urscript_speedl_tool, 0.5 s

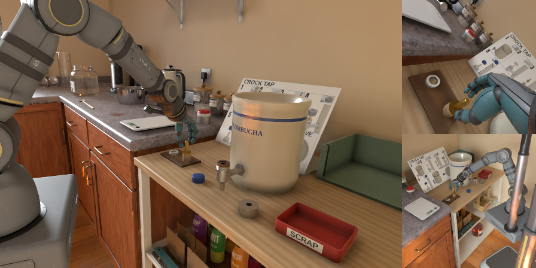R -41 270 811, 5 100 5, 58 -7 81, 37, tips 13 15 105, 20 64 105, 5 65 106. Base. Camera 1203, 1 28 96, 100 -3 0

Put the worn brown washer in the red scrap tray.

speedl(in_tool([-0.130, -0.073, -0.084, 0.06, 0.00, 0.07]), a=5)
rq_move(116)
set_thumb([0.000, 0.000, 0.000])
set_index([0.000, 0.002, 0.000])
set_middle([0.000, 0.000, 0.000])
set_base([0.000, 0.000, 0.000])
